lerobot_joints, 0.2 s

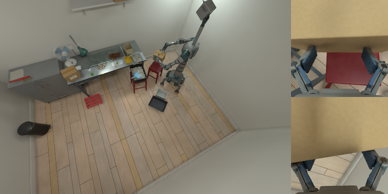R joints 50 32 -65 88 -128 67 -42, 546 -120 701, 24 23 -94, 97 -1 24, 90. L joints 37 26 -43 75 77 -61 102, 548 80 695, 14 -68 -72, -98 1 -20, 92. Torso joints 321. Base. Camera -15 1652 2327, 17 -36 -92, -85 -52 5
{"right_j1.pos": 49.8, "right_j2.pos": 32.1, "right_j3.pos": -65.4, "right_j4.pos": 88.2, "right_j5.pos": -127.8, "right_j6.pos": 67.2, "right_j7.pos": -41.7, "right_grip.pos": 94, "left_j1.pos": 36.9, "left_j2.pos": 25.6, "left_j3.pos": -42.7, "left_j4.pos": 74.8, "left_j5.pos": 77.0, "left_j6.pos": -61.3, "left_j7.pos": 102.5, "left_grip.pos": 96, "t1.pos": 320.7, "forward.pos": 0.0, "left.pos": 0.0, "turn_left.pos": 0.0}

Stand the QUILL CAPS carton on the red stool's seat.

{"right_j1.pos": 48.0, "right_j2.pos": 26.3, "right_j3.pos": -67.3, "right_j4.pos": 82.6, "right_j5.pos": -130.8, "right_j6.pos": 62.2, "right_j7.pos": -42.0, "right_grip.pos": 94, "left_j1.pos": 33.9, "left_j2.pos": 25.4, "left_j3.pos": -41.3, "left_j4.pos": 70.5, "left_j5.pos": 79.2, "left_j6.pos": -58.4, "left_j7.pos": 96.0, "left_grip.pos": 92, "t1.pos": 321.1, "forward.pos": 0.1, "left.pos": 0.0, "turn_left.pos": 0.0}
